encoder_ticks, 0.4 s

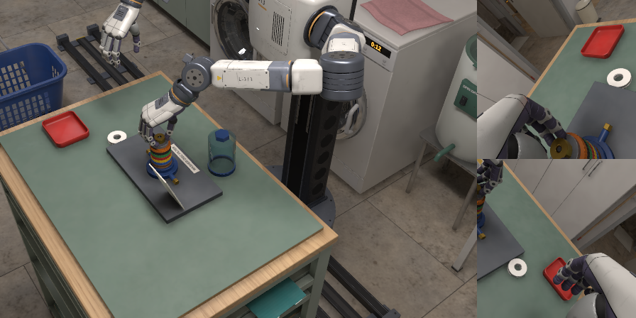R joints 94 45 -73 111 -107 82 -134, 545 -125 1118, 0 0 -100, 94 34 0, 67, tips 15 6 124, 21 88 125, 4 88 125, -12 89 122, -28 91 109. L joints 117 44 -116 100 90 -47 31, 607 154 1056, 0 0 -100, -88 47 0, 20, tips 14 -29 124, 22 -64 126, 4 -64 126, -13 -56 122, -28 -58 109. Torso joints 688. Base. Camera 1100 1122 2024, -44 -57 -70, -81 59 3
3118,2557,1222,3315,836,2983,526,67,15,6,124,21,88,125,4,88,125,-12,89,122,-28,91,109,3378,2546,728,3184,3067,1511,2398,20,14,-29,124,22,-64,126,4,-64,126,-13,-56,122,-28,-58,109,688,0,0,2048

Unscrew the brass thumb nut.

3118,2557,1222,3314,836,2982,525,68,15,5,125,21,89,126,4,88,125,-12,89,122,-27,91,109,3444,2412,654,3210,2911,1294,3049,5,18,-45,119,21,-51,123,4,-60,124,-13,-56,122,-28,-58,109,688,0,0,2048
